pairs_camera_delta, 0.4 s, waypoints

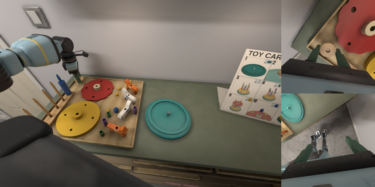R 303 82 91, 0 70 72, 92 28 -27, 110. L -378 -93 699, 0 70 72, 39 66 -64, 51. Base. Head 23 46. Camera 486, 0 -70 -72

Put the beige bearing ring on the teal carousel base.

R: position x=+0 y=+0 z=+0 | L: position x=+133 y=+19 z=-74 rotation rx=-0.1 ry=+0.1 rz=+0.0 grip=-11
